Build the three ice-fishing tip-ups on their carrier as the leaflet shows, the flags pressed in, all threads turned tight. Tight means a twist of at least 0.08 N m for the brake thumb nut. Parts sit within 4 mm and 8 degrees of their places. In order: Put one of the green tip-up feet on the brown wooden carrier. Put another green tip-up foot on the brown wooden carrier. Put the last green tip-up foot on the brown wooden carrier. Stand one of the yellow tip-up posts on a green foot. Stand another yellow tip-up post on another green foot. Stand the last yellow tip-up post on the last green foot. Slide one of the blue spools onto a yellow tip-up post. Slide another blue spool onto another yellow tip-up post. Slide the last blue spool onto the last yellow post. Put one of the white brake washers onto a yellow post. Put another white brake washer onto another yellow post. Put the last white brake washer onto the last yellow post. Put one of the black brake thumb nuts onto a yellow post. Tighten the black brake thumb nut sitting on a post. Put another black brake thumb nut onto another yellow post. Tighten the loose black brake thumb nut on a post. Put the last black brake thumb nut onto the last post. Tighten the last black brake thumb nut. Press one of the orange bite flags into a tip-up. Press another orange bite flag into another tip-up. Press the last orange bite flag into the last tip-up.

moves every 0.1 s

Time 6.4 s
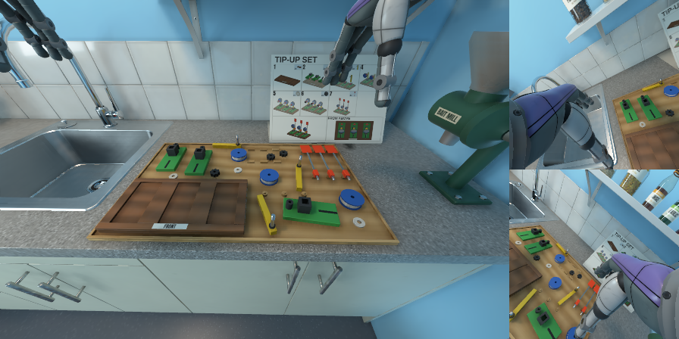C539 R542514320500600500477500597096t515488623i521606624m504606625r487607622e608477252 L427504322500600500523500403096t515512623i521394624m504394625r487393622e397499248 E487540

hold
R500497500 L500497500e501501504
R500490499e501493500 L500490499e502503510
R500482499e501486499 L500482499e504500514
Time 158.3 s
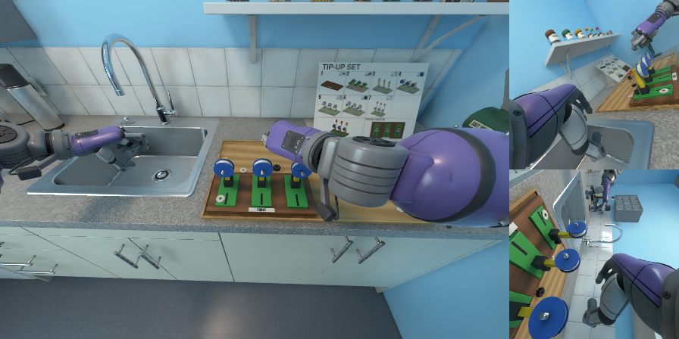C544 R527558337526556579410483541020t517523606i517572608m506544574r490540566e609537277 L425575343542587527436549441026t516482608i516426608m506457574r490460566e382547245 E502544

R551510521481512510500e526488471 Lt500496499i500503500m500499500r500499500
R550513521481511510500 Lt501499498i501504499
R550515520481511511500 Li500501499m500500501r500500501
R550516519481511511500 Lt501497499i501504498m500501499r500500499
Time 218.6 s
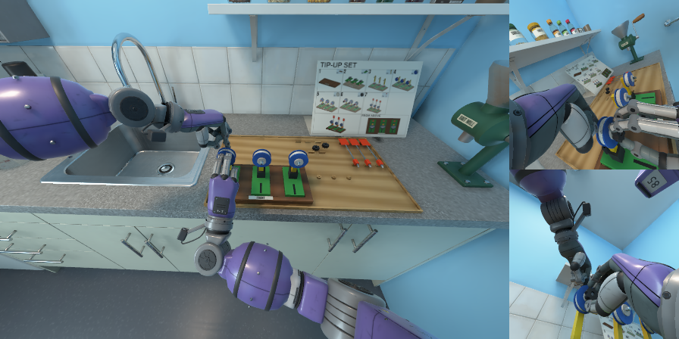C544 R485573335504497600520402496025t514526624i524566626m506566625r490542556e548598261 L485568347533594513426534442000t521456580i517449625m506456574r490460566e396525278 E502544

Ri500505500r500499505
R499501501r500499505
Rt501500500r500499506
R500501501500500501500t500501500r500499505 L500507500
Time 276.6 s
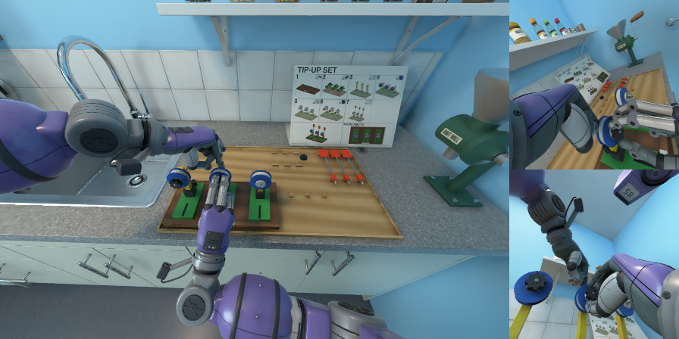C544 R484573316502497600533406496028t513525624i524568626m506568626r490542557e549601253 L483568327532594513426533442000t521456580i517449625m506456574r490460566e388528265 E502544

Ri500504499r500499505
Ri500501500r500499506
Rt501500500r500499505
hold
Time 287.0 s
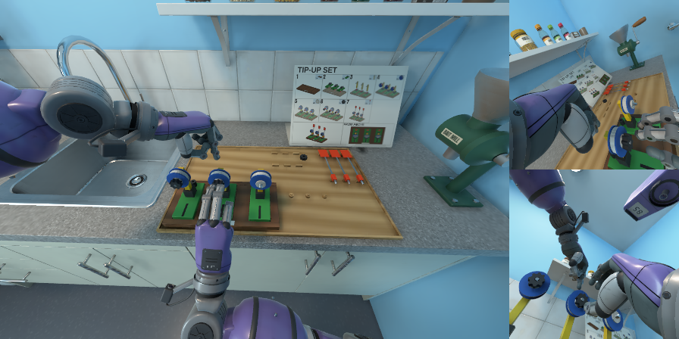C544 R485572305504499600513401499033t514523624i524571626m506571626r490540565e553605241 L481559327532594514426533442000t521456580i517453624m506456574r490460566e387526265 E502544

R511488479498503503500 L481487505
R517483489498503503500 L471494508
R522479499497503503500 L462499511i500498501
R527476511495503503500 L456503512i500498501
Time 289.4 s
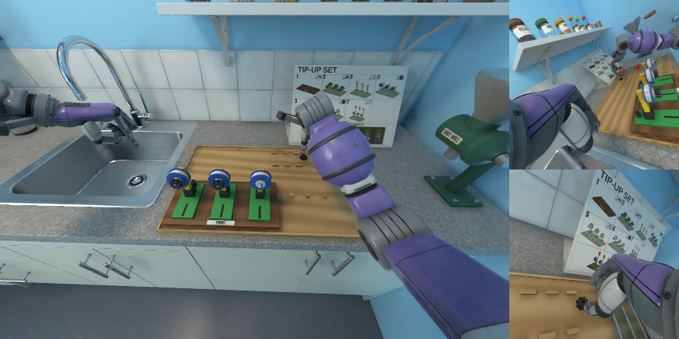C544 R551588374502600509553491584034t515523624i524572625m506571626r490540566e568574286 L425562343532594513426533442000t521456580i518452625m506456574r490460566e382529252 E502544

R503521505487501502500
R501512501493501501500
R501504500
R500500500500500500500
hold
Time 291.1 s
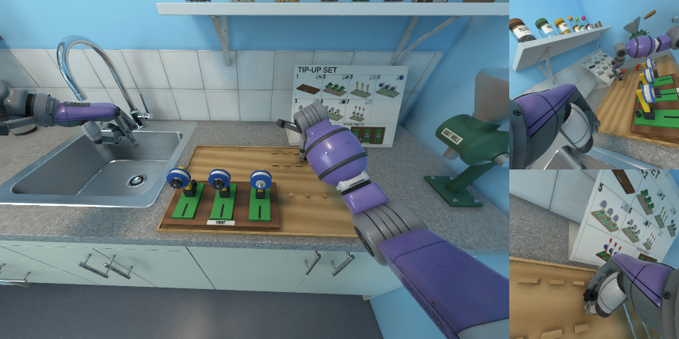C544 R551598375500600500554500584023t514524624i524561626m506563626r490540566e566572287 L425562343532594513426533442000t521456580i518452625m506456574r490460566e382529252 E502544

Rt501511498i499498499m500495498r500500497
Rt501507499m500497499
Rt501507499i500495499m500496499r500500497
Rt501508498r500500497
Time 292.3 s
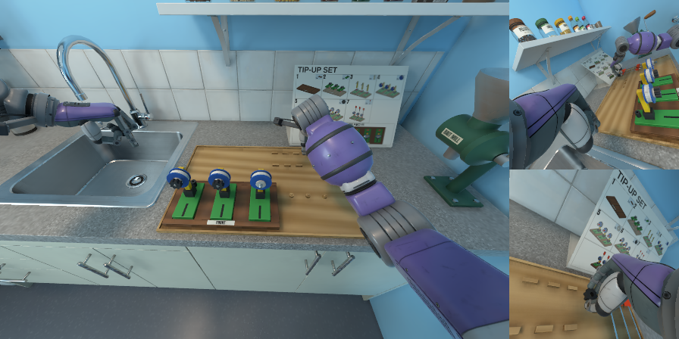C544 R550587373513599509541486590019t515527624i524561625m506561625r490542556e569572286 L425562343532594513426533442000t521456580i518452625m506456574r490460566e382529252 E502544

R487470480509484483500t501513497i499493498m500494498
R483473475509483483500t501514497e517503492
R481477472509484484500e517502492
R479479472509484484500t502514496i498492498m499493497
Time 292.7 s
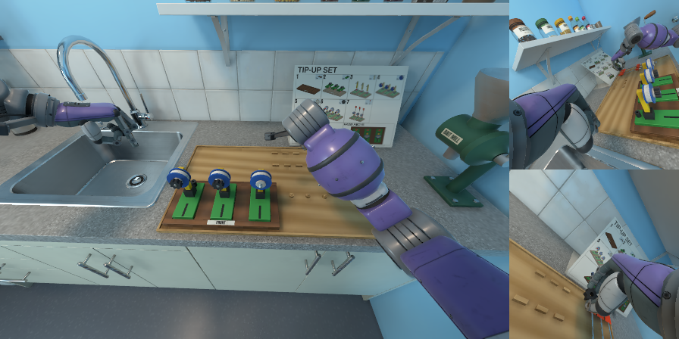C544 R544575364532590528513466593019t514527624i524561625m507561626r490543556e576574283 L425562343532594513426533442000t521456580i518452625m506456574r490460566e382529252 E502544

R478482472509484483500
R478486471509484483500
R478494471509485484500
R478503471508485485500
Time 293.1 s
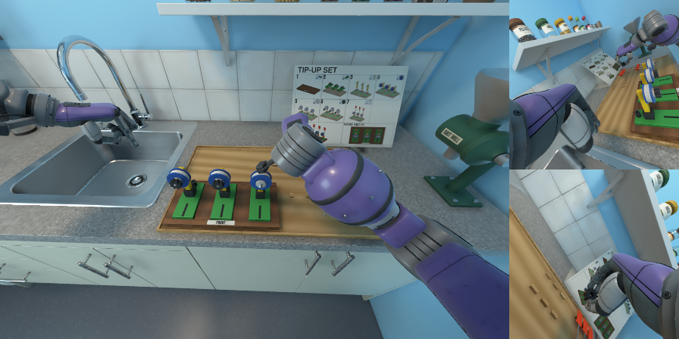C544 R535569353544575549482454587019t514527624i523561626m506561625r490543556e581575280 L425562343532594513426533442000t521456580i518452625m506456574r490460566e382529252 E502544

R482509475507487487500
R488510483505491491500e510503492
R493508490503495494500
hold
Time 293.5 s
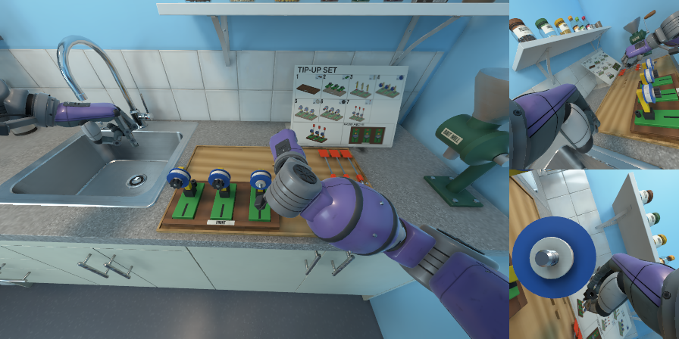C544 R530572345547564562462451579019t514527624i523561626m506561625r490543556e585577276 L425562343532594513426533442000t521456580i518452625m506456574r490460566e382529252 E502544

R499501499
hold
hold
B496500500
B483500500
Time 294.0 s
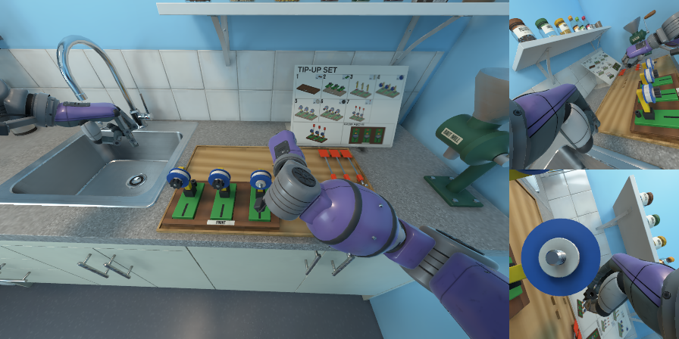C544 R529572344547563562462451579019t514527624i523561626m506561625r490543556e585577275 L425562343532594513426533442000t521456580i518452625m506456574r490460566e382529251 E502544

B468500500
B458500500
B458500500
B468500499
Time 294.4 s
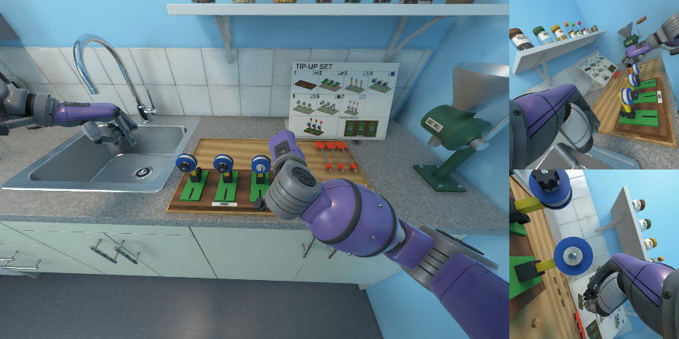C543 R529572345547563562462451579019t514527624i523561626m506561625r490543556e585577277 L425562343532594514426534442000t521456580i518452625m506456574r490460566e382529253 E502544

B486500499
hold
hold
hold
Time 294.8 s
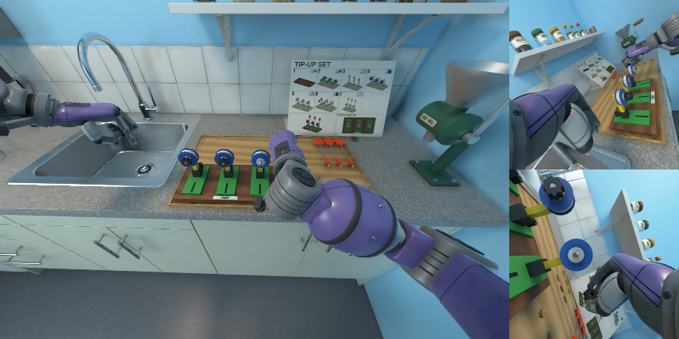C544 R529572344547563562462451579019t514527624i523561626m506561625r490543556e585577276 L425562343532594513426533442000t521456580i518452625m506456574r490460566e382529252 E502544

hold
hold
hold
hold
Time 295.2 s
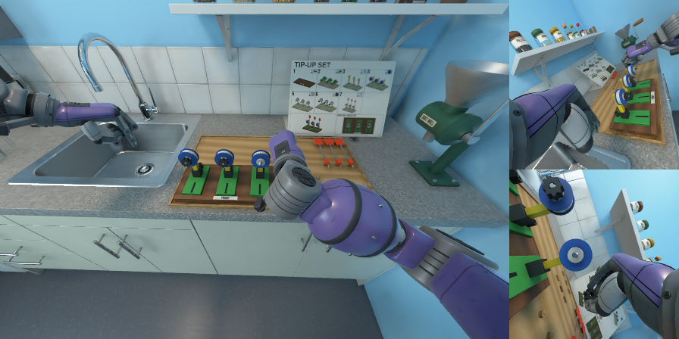C544 R529572345547563562462451579019t514527624i523561626m506561625r490543556e585577276 L425562343532594513426533442000t521456580i518452625m506456574r490460566e382529252 E502544

R504496497503498498500 L512499500
R507492493505495497500 L525498500
R507490489507492495500 L540497501
R502490485509490493500 L550497502
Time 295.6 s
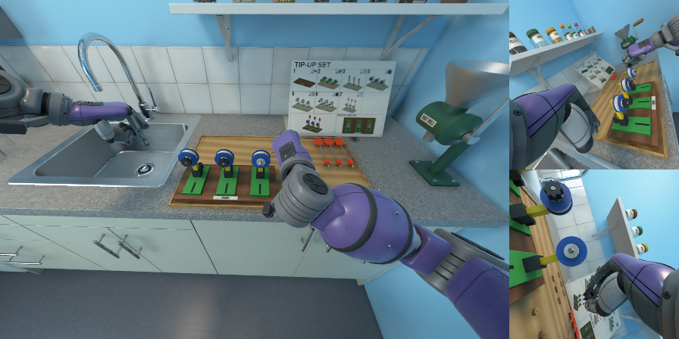C544 R531570343545559567457449574019t514527624i523561626m506561625r490543556e591576273 L432561343532594513426533442000t521456580i518452625m506456574r490460566e383529254 E502544

R491494480511489490500 L555497503
R481499477512488487500 L555496502e509496521
R476503477512486484500 L556496502e511494524
R475506478512485483500 L556496502e514494527
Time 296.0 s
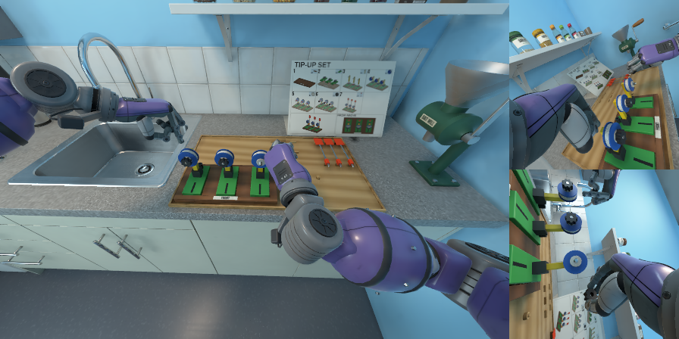C544 R526567335541539583437447556019t514527624i523561626m506561625r490543556e595576269 L456560344532594513426533442000t521456580i518452625m506456574r490460566e386528262 E502544

R475509479511485482500 L557497502e516494528
R476509480510485481500 L556496502e519491529
R478511483508485481500 L556497502
R481511487507485481500 L555497502
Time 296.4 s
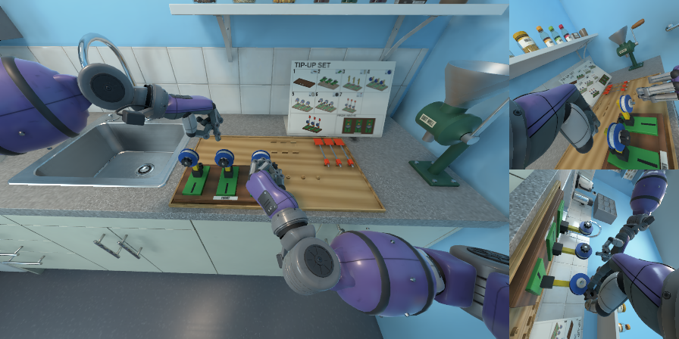C544 R514570326526513596412463529019t514527624i523561626m506561625r490543556e598576267 L483559345531594513426533442000t521456580i518452625m506456574r490460566e395525276 E502544

R486510498506486481500e511485506 L553500502499500500500
R490507508505487482500 L549502502e528494528
R496505514503489486500 L538508502e522496520
R499502513502491489500 L529511501e518500515
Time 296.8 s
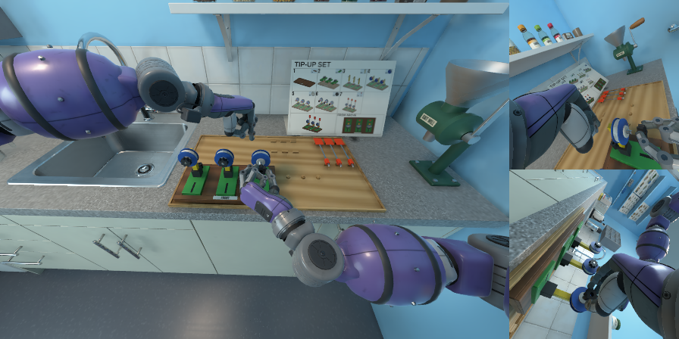C544 R508573327509501600401486509019t514527624i523561626m506561625r490543556e602568269 L504559346531594512426532441000t521456580i518452625m506456574r490460566e406522287 E502544

R501501507501495494500 L516513500e511504509
L508512500e504506504
L502507500e501503501
hold
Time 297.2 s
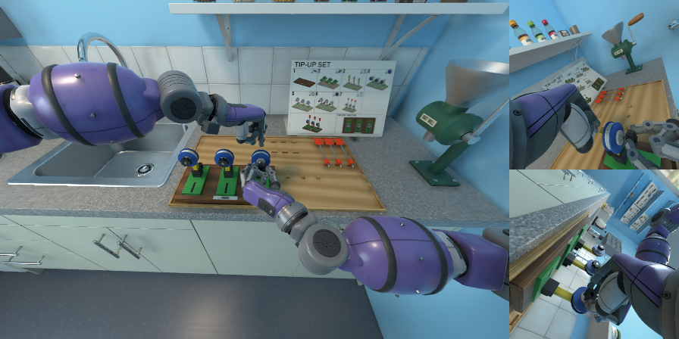C544 R509573329505499600400492504019t514527624i523561626m506561625r490543556e604565270 L508564346531594512426532441000t521456580i518452625m506456574r490460566e410524290 E502544

hold
hold
R499500500
R498501500500499501500
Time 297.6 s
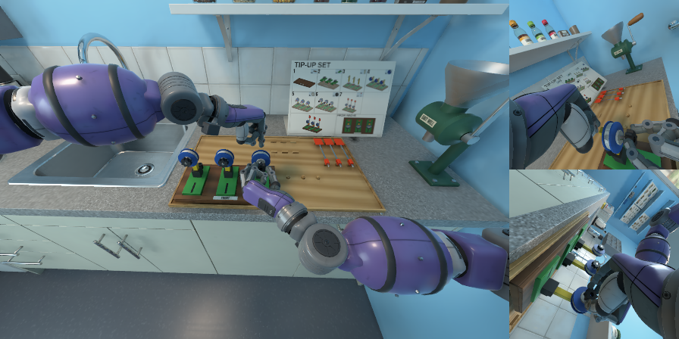C544 R508573329505499600400491505019t514527624i523561626m506561625r490543556e604565270 L508564346531594512426533441000t521456580i518452625m506456574r490460566e410524290 E502544

Rt501513497i499491497m500494498
hold
hold
hold
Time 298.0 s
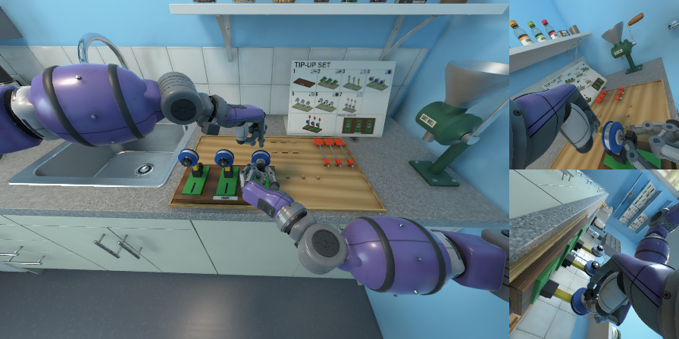C544 R508573329504499600401491504019t514527624i524561625m506561625r490543556e604566270 L508564346531594512426533441000t521456580i518452625m506456574r490460566e410524290 E502544

hold
R501499501
hold
hold
hold
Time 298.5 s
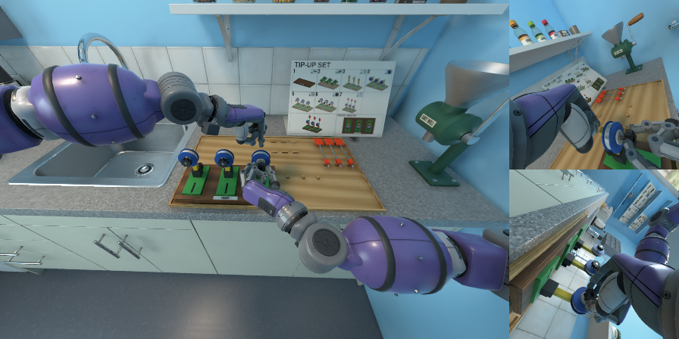C544 R508573329504499600401491504019t514527624i524560625m506561626r490543556e604565270 L508564346531594512426533441000t521456580i518452625m506456574r490460566e410524290 E502544

R500500500501500500500
hold
R500500501501500499500
R500500503
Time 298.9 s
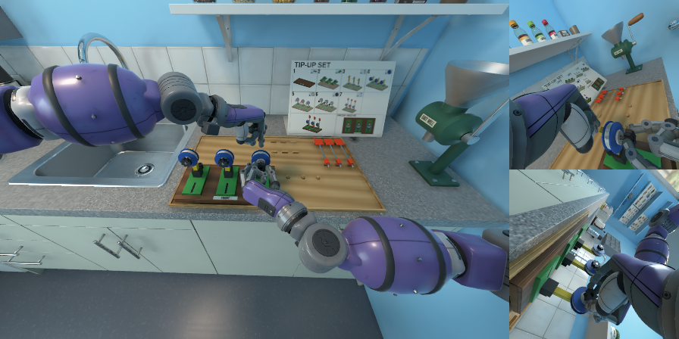C544 R508573330504498600400491504019t514527624i524560625m506561626r490543556e604566270 L508564346531594512426533441000t521456580i518452625m506456574r490460566e410524290 E502544

R500500504t503514497
R500500504
R500500504
R500501505
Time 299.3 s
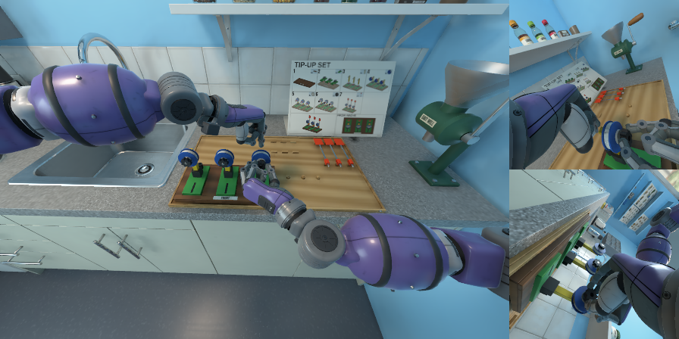C544 R508573332504498600400491504019t514527624i524560625m506560625r490543556e604565270 L508564346531594512426533441000t521456580i518452625m506456574r490460566e410524290 E502544

hold
hold
hold
hold
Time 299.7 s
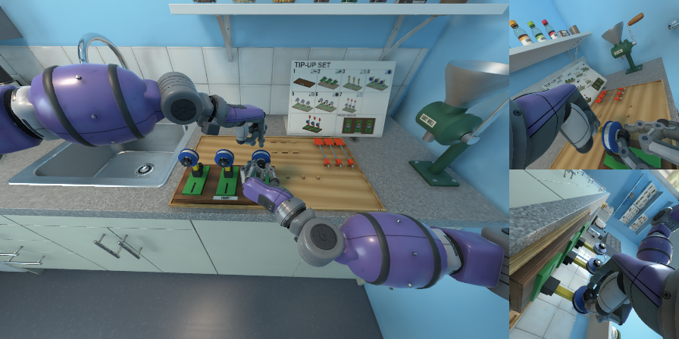C544 R508573332504498600400491503018t514527624i524560625m506560625r490543556e604565270 L508564346531594512426533441000t521456580i518452625m506456574r490460566e410524290 E502544

hold
hold
hold
hold
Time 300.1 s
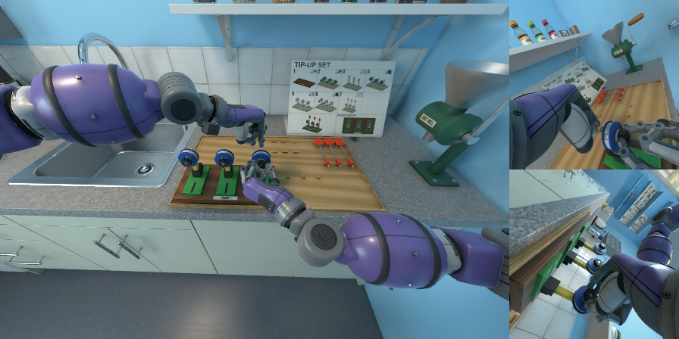C544 R508573332504498600400491504018t514527624i524560625m506560625r490543556e604565270 L508564346531594512426533441000t521456580i518452625m506456574r490460566e410524290 E502544

hold
R500500501501500523500e496521487
R500500501502499546500e488540477
R500501499502498556500 L500502500
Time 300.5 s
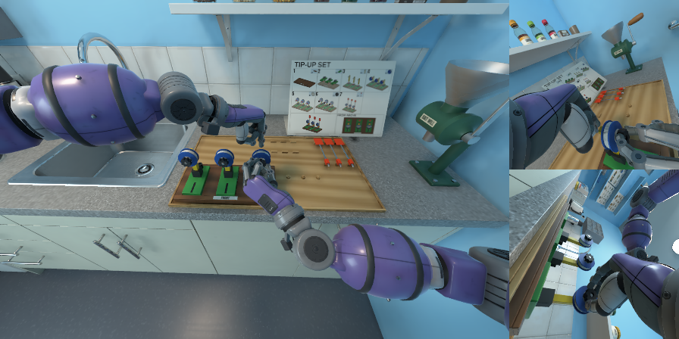C544 R508573332504498600413451503018t514527624i524560625m506561626r490543556e602573265 L508564346531594512426533441000t521456580i518452625m506456574r490460566e410524290 E502544

R500501499502499557500e470540485 L500504500
R499501500503499557500 L500507500
R499501500503499557500e456531496 L500508500500500499500
R499501500503499557500 L501508500
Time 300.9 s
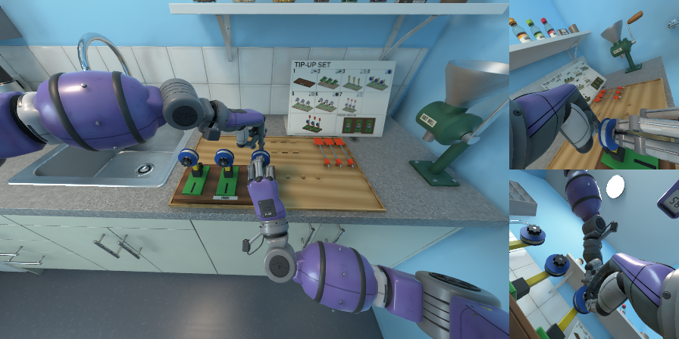C544 R508573332504498600468405499018t513528624i524560625m506561626r490543556e587588261 L508567346532594512426533441000t521456580i518452625m506456574r490460566e410525290 E502544

R500500500502499556500t503510498i499494498m500495498 L501506500
R500501500502499556500t501503499i500498499m500498499 L500504500
R499501500502499552500t500499500i500501500m500501500e451516495
R499501500501500533500t500499500i500501500m500501500 Li499500500
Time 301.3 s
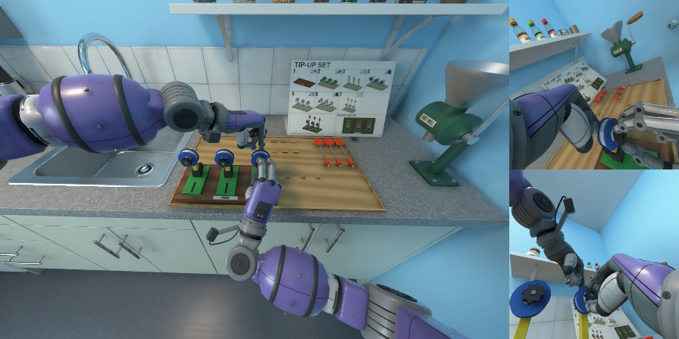C544 R508573332503497600546411496020t513527624i525561625m506562626r490543556e566597259 L509568346533594513426534442000t521456580i518452625m506456574r490460566e409526290 E502544

R500501500500501513500t500498500i499502500m500501500
Rt500497500i500502500m500501499 L500504500500500501500
R500500500500500501500t501494500i500507500m500506499r500499502
Rt501497500i500508500m500507499r500499505
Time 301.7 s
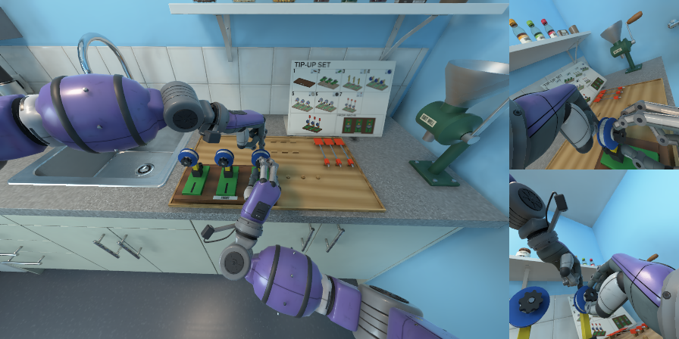C544 R508573332504498600556417496030t513522624i524567626m506568625r490543557e562598258 L509567346532594513426534442000t521456580i517451625m506456574r490460566e409526290 E502544

Rt501500500i499505500m500505500r500497506
R500500501t501502500m500501500r500498506
R501500503r500499505 L500505500
R501500505500500497500i500499500 L500507501
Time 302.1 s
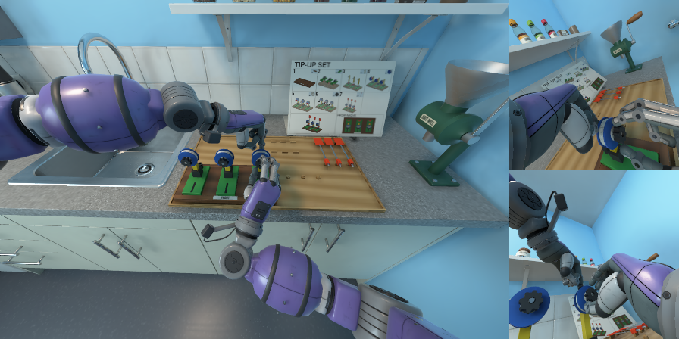C544 R508573333504498600556417496032t514524624i523570626m506570625r490540565e562598258 L509568346533594513426534442000t521456580i517451625m506456574r490460566e409526290 E502544

R501500504499500480500
R501500502498501462500r500500501 Li500502499
R501500501498501453500e545484507 L500507500
R500501501498501451500
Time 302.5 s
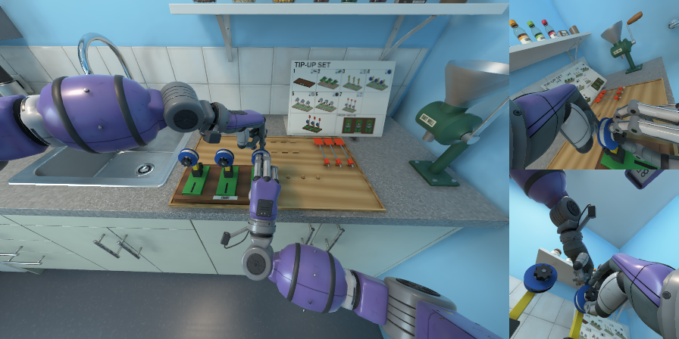C544 R509573333504498600504400498031t514524624i524570626m506570625r490540566e574594260 L509567346533593514426534442000t521456580i517451625m506456574r490460566e409526290 E502544

R500500501499501450500 Li500501500
R500500501499501451500e543474504 Li500499500
R500500501498501451500 Li500501500
R500500501497501451500e536470505 Li500503499
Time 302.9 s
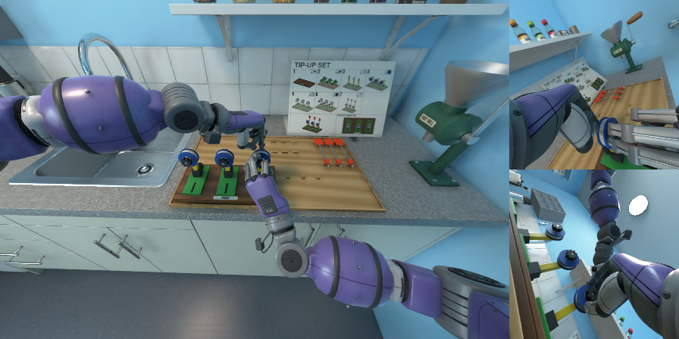C544 R509573334505497600443418501031t515524624i524570626m506570625r490540566e592584262 L509568346533593514426534442000t521456580i517452625m506456574r490460566e409526290 E502544

R500500500498500452500
R500500500498500451500e525466512
R500500501498501451500
R500499501498501450500t500503500i500496500m500497500e510456529 L499507500i500503499
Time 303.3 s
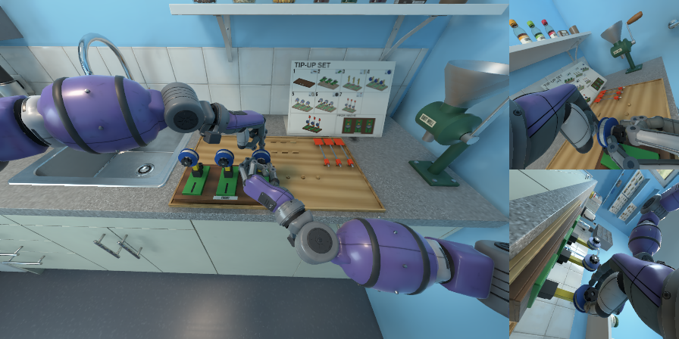C544 R508573334504497600401485504031t515524624i524569626m506570625r490540566e603570267 L509568346533593514426534442000t521456580i517452625m506456574r490460566e409526290 E502544

R500500501498501450500t500505500i500494500m500495500
R501501501498501451500i500494500m500495500e492450538
R500502500497501452500t500504500i500496500m500495500
R500501500497501453500t500501500m500499500
